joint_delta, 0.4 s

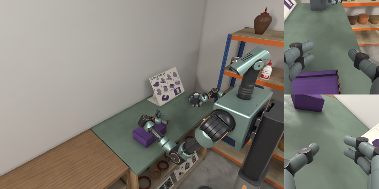R joints -1 46 88 118 -62 -18, 527 -310 117, 49 82 -30, 85 -36 40, 40, tips 0 -29 145, 12 28 146, -12 28 146. L joints 23 5 86 73 -99 14, 524 54 142, -3 -92 -40, -100 5 -5, 55, tips 0 37 146, 12 -36 147, -12 -36 146. Torso joints 754. Base. Camera -173 880 1008, 65 -56 -51, -67 -74 -4

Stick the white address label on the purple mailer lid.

R419615396704513051501t500500500i500500500m500500500 L501500499499500500501t500500500i500500500m500500500
